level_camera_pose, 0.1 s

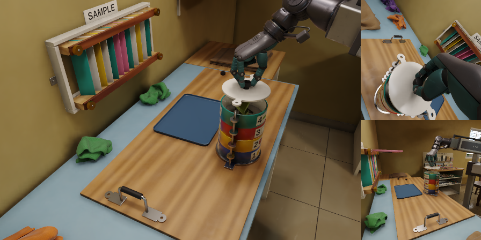R 178 372 700, 0 100 -1, -100 0 -5, 16, tips 15 31 122, 24 62 123, 6 61 123, -8 29 64, -17 31 57. Base. Camera 640, -1 58 81, 100 2 0
R545593425500600499400500495016t500500500i500500500m500500500r500500500l500500500 B500500500

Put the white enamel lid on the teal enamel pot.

R544594425501600500400501495001t500516495i499494498m500490496l501500501
